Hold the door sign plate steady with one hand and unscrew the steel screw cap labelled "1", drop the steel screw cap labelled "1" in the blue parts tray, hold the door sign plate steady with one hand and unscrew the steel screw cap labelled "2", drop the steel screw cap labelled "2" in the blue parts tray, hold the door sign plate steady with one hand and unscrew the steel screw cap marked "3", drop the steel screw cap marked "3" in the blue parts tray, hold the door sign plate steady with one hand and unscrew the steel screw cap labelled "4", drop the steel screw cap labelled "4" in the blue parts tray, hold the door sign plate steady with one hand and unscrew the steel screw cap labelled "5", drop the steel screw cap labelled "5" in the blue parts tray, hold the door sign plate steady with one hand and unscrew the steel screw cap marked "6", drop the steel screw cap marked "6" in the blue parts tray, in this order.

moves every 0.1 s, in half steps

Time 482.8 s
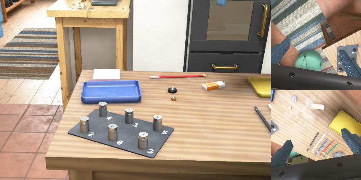C525 R559540455500600500571500570110e671539434 L427548395500600500571500570110e413545282

R503502501500500500460 L503500501500500500460
R499504498500512500460e496490502 L505502502501508497460e497494495
R492506493500532500460e498474501 L513506504501520493460e495480494
R481510485500554500460e494466501 L520510508500532487460e496466493
R472514480500572500460e485476505 L529514512500542482460e498458492
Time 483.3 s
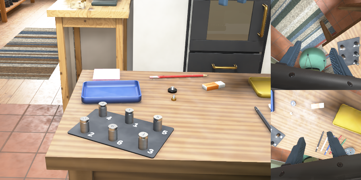C525 R556541453500600500588500548039e671535434 L429550396507600499582495557053e412541281

R463520476501584502480e471490510 L535518516500550478460e500452496
R450528467501592502500e458498514 L545526522504554476460e503454501
R438534462500596500500e448498517 L553532529507556474476e507468514
R430538459500598500500 L559540533511556472500e511504526
R432538458501598502500 L560542535511554472500e515538535
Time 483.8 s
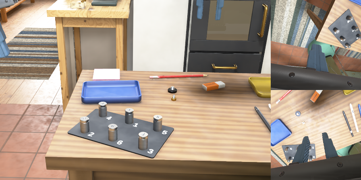C525 R540549445501600500594499466029e661534437 L441558403528596495595472511000e414533284

R430540454499598503500 L562546534515556472500e515554539
R429540453499598503500 L564544535518556473500
R428544451500602500500 L565550532521554471500
R431544452500602500500 L564548533523552470500
R429546453501602502500 L561550532525552470500
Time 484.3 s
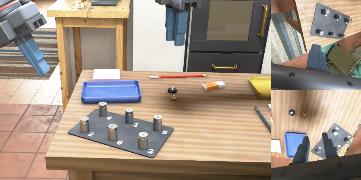C525 R522559434501600500540500408029e644536441 L456569411547588492581453465000e419549294

R433548455501600502500 L561548532527552469500
R434552457501602502500e429508506 L555550530529550470500e532562538
R438552462500602500500e436508505 L549548527532548470500
R447548466500602500500e439512504 L542540521534544470500
R458542470501600502500e452512502 L535536516536542469500
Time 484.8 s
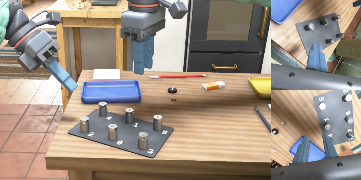C525 R504572423501600500444500417029e628539443 L469581419568573488537452421000e427566302

R468538476501602502500 L531526513539542467500
R476532483501596502500 L524524508538538470500
R484522490500578500500 L517514507532530475500
R492514493500556500500 L511510504522520482500
R498508496500530500500 L507506501512510492500
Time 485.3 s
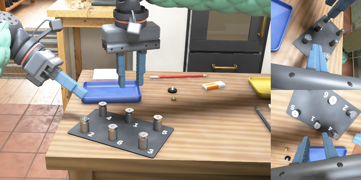C525 R499578420500600500405500469029e621541443 L474586420579560486505471405000e434578305

L506502499505504497500
hold
L503500501
hold
hold
R505502502
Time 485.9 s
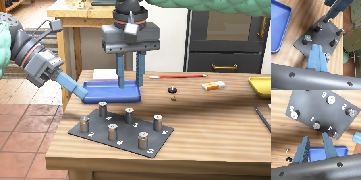C525 R499579420500600500404500473029e621541443 L474586421580559486503473404000e434579305

L504502500
R504502500
hold
hold
R502502499501504502500
R501510497499518503500 L504506496
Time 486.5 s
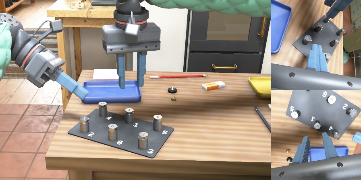C525 R499579420500600500404500473029e622541443 L474586421580559486503473404000e434579305

R499520494499534503500 L504516491
R499536489498554501500 L504532489498498501500e496512488
R499550489500572500500 L504544489e497516486
R499550494500582500500 L503544492
R500538496500582500500 L503536496
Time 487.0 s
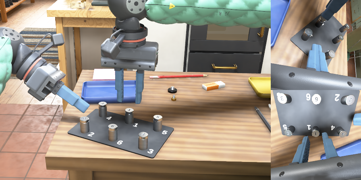C525 R498588418499600500403499525029e621545443 L475594418580559486504472404000e433583302

R502528499500582500500e496508500 L502524499
R503522501500580500500 L504520498
R503516501500568500500 L504516498
R504510498498548501500 L503512501
R504506498498524501500 L503510501
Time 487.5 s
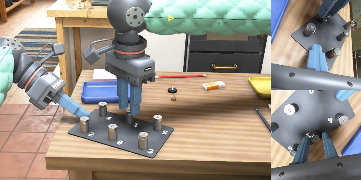C525 R498593418499600500437500577029e621548443 L475598418580559486504472404000e434585301

R503504501500508500500
hold
hold
hold
hold
R503502501
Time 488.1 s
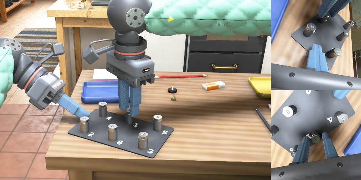C525 R498593418500600500439500580029e621548443 L475598418580558486504472404000e434586302

R503504501500500500471
hold
hold
hold
R503500501500492500500
